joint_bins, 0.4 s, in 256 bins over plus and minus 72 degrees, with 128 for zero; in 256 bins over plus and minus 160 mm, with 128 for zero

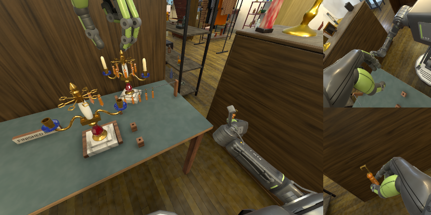R joints -4 44 -6 120 -23 -95 149, 430 -493 90, 80 -34 -50, -39 -92 0, 3, tips 16 35 124, 16 61 125, 7 45 62, -10 43 56, -22 41 51. L joints 124 16 -75 64 141 -98 -41, 382 1 507, 0 0 -100, 36 93 0, 36, tips 15 -21 124, 24 -72 125, 6 -73 125, -10 -40 66, -21 -39 60. Torso joints 346. Base. Head -15 42. Camera 102 -24 572, 72 -19 -67, -26 -97 0

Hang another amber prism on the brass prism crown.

129 125 124 135 126 127 123 1 128 128 128 128 128 128 128 128 128 128 128 128 128 128 128 128 128 128 128 128 128 128 97 128 128 128 128 128 128 128 128 128 128 128 128 128 128 128 128 128 128 128 128 128
